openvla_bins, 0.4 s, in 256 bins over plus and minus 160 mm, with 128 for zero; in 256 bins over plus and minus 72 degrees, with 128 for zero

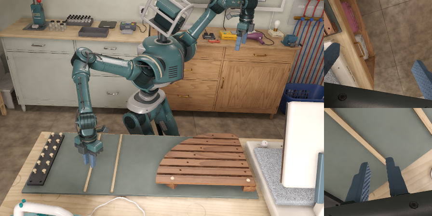R -301 229 1181, -8 86 50, 86 31 -40, 25. L 403 -325 1447, -5 84 55, 48 -46 75, 110. Base. Camera 952, 5 -83 -55

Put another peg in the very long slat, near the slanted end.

52 128 130 129 148 139 57 128 128 128 128 128 128 255 128 128 128
